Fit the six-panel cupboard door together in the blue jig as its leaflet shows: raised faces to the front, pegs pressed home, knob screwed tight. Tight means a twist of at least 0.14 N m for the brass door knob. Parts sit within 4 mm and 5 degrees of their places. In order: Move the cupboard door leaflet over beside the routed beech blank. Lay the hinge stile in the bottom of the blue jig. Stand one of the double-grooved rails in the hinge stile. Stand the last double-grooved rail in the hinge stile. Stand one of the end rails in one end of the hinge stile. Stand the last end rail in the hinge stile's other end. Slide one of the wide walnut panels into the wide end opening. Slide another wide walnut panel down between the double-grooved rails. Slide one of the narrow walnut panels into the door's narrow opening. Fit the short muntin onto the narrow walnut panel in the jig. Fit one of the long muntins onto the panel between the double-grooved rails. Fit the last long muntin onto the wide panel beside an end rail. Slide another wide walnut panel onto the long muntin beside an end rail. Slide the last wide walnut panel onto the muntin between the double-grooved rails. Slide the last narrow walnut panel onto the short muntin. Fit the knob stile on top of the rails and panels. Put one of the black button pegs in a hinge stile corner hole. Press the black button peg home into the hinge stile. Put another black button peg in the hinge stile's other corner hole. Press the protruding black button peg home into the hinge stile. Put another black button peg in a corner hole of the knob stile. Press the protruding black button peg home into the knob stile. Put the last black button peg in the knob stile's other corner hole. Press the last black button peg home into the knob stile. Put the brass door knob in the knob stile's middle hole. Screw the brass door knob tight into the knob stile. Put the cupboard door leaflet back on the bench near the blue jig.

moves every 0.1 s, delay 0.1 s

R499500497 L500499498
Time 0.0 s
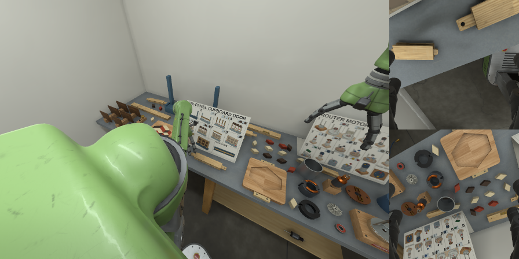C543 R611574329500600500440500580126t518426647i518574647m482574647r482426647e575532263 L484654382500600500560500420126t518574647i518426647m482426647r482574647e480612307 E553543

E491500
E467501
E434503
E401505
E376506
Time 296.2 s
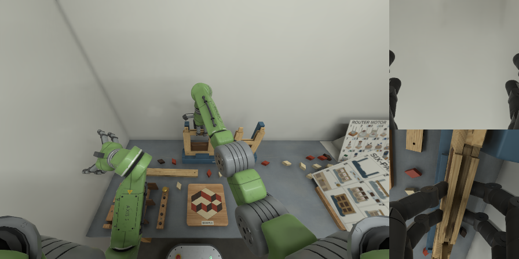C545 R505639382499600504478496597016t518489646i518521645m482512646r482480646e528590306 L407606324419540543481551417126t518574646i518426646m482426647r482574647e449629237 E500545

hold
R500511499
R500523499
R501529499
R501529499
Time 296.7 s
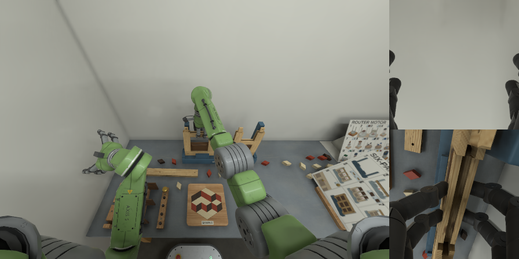C545 R505644382499600504478496597016t518489646i518521645m482512646r482480646e528593306 L407606324419540543481552417126t518574646i518426646m482426647r482574647e449629237 E500545

R501526498
R500521498500501500500e500514500 Le500499501
R501515498
R500510499
R500508499
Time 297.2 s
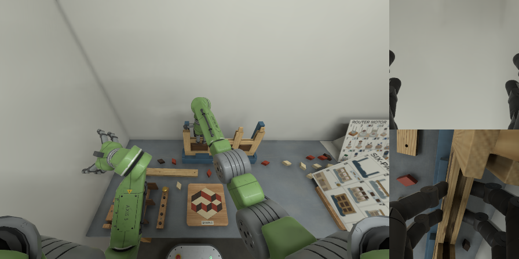C545 R505656382500600503478497598016t518489646i518521645m482512646r482480646e528600306 L407606324419540543481552417126t518574646i518426646m482426647r482574647e449628237 E500545

R500508499
R501505499
hold
hold
hold
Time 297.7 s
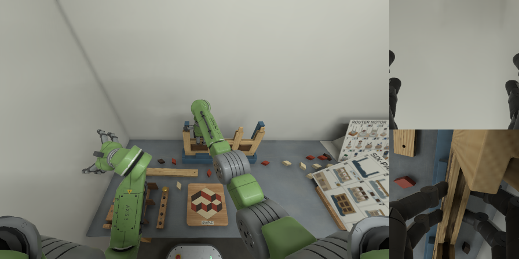C545 R505659382500600504479496598016t518489646i518521645m482512646r482480646e528601306 L407606324419540544481552417126t518574646i518426646m482426647r482574647e449628237 E500545

Rt500520489i500473488m500473485r500525489
Rt500507497i500490497m500490496r500509497
Rt500499500i500501500m500500501r500499500
Rt500499500i500501500m500501500
Rt500499500i500502500m500501500r500499500
R501501498t500498500i500502500m500502499r500499500
Rt500493500i500505500m500507500r500495500
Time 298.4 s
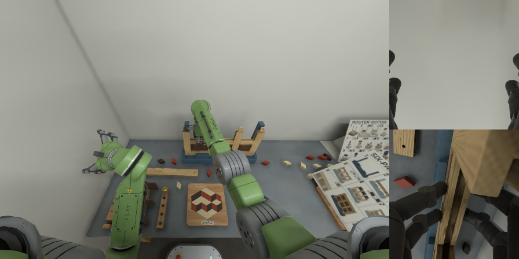C545 R505659382500600504479496598022t518486646i518524646m482515646r482478646e528602306 L407606324419540543481552417126t518574646i518426646m482426647r482574647e449628237 E500545

Rt500487500i500509501m500513500r500490500
Rt500489500m500511500r500492500
Ri500504500m500507500r500496500
Ri500499500r500501500
Ri500497500r500504500
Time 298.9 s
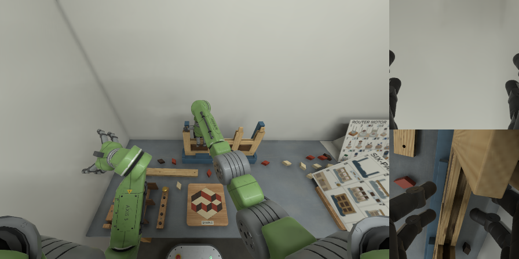C545 R505659382500600504479496598042t518473646i518532646m482527646r482469646e528602306 L407606324419540543481552417126t518574646i518426646m482426647r482574647e449628237 E500545

Ri500496500
hold
hold
R501487498 L503507506502496492500t500496500i500503500m500503500r500498499
R501476496 L506515515503493484500t500491500i500509500m500509500r500492499
